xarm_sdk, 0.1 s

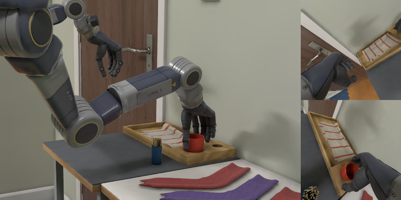R 650 -109 52, 0 0 -100, 93 37 0, 75, tips 15 2 125, 21 92 126, 4 92 126, -13 91 122, -28 93 108. L 634 253 207, 0 0 -100, -97 22 0, 20, tips 15 -29 124, 21 -64 126, 4 -64 126, -13 -65 122, -27 -67 109. Base. Camera -304 -987 413, 66 73 -19, 74 -67 1
right.set_servo_cartesian([649.5, -108.5, 51.5, -179.9, -0.1, 111.9])
right.set_gripper_position(664)
right.move_thumb(15.3, 1.8, 124.6)
right.move_index(21.5, 91.8, 125.7)
right.move_middle(3.7, 91.9, 125.6)
right.move_ring(-12.9, 90.9, 122.2)
right.move_little(-28.1, 92.8, 107.8)
left.set_servo_cartesian([633.6, 252.9, 207.1, -180.0, 0.0, -102.8])
left.set_gripper_position(181)
left.move_thumb(15.1, -28.7, 123.9)
left.move_index(21.2, -64.2, 125.8)
left.move_middle(3.6, -64.1, 125.6)
left.move_ring(-12.5, -65.0, 121.5)
left.move_little(-27.3, -66.7, 109.4)
base.move(0.0, 0.0, 0.0)

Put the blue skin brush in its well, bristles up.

right.set_servo_cartesian([650.3, -108.7, 53.8, -179.9, -0.1, 111.9])
right.set_gripper_position(667)
right.move_thumb(15.3, 1.4, 124.7)
right.move_index(20.7, 91.4, 125.7)
right.move_middle(3.8, 91.6, 125.6)
right.move_ring(-12.8, 92.5, 122.1)
right.move_little(-27.8, 93.9, 108.0)
left.set_servo_cartesian([633.7, 253.0, 206.9, -180.0, 0.0, -102.8])
left.set_gripper_position(179)
left.move_thumb(15.2, -28.7, 123.9)
left.move_middle(3.5, -63.5, 125.5)
left.move_ring(-12.5, -65.2, 121.6)
left.move_little(-27.7, -66.1, 109.4)
